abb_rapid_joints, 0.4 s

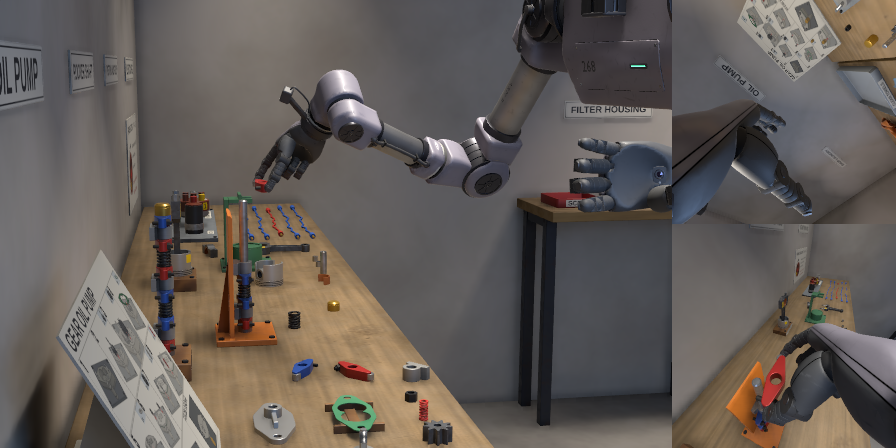R joints 2 36 117 -4 -96 113, 470 -516 290, 54 -1 -84, -9 -99 -5, 50, tips 14 3 125, 25 91 126, 5 45 62, -12 42 56, -28 40 50. L joints -50 15 138 -90 -35 3, 294 366 373, 49 86 12, -87 49 6, 96, tips 15 12 123, 26 -105 124, 5 -106 125, -16 -106 122, -40 -102 103. Torso joints 589. Base. Camera 912 1210 504, -31 -94 -16, -95 32 0
T_ROB_R: MoveAbsJ [1.6,36.1,116.6,-3.9,-95.7,112.6], vmax, fine, tool0;
T_ROB_R: g_MoveTo 49.8;
T_ROB_R: Set_thumb [14.2,3.1,124.7];
T_ROB_R: Set_index [24.5,91.2,126.2];
T_ROB_R: Set_middle [5.0,44.8,62.4];
T_ROB_R: Set_ring [-11.7,42.5,55.7];
T_ROB_R: Set_little [-27.8,40.3,50.5];
T_ROB_L: MoveAbsJ [-50.1,15.1,138.1,-90.4,-35.2,2.7], vmax, fine, tool0;
T_ROB_L: g_MoveTo 96.0;
T_ROB_L: Set_thumb [15.0,12.0,123.1];
T_ROB_L: Set_index [25.9,-105.4,124.4];
T_ROB_L: Set_middle [5.0,-106.2,125.3];
T_ROB_L: Set_ring [-16.1,-106.4,121.7];
T_ROB_L: Set_little [-39.7,-102.0,103.2];
Set_torso [588.9];
Set_base [0.0,0.0,0.0];

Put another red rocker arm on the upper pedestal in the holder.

T_ROB_R: MoveAbsJ [4.9,32.8,112.9,-7.0,-94.7,110.5], vmax, fine, tool0;
T_ROB_R: g_MoveTo 34.7;
T_ROB_R: Set_thumb [16.8,20.3,124.6];
T_ROB_R: Set_index [23.5,75.2,126.2];
T_ROB_R: Set_ring [-11.6,42.5,55.6];
T_ROB_R: Set_little [-27.4,39.5,51.0];
T_ROB_L: MoveAbsJ [-50.0,15.2,138.1,-90.2,-35.2,2.5], vmax, fine, tool0;
